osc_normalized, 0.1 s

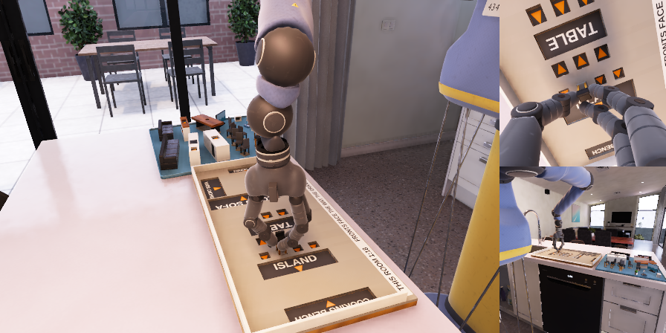R 777 133 60, -8 -2 -100, -90 42 7, 6, tips 0 -17 176, 15 18 178, -15 5 176. Base. Camera 992 678 515, -25 -86 -45, -96 29 -3

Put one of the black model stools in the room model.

[0.000, 0.000, -0.002, 0.002, -0.007, 0.000, 1.00, 0.000, 0.000, 0.000, 0.000, 0.000, 0.000, 0.000, 0.000, 0.000, 0.000, 0.000, 0.002]
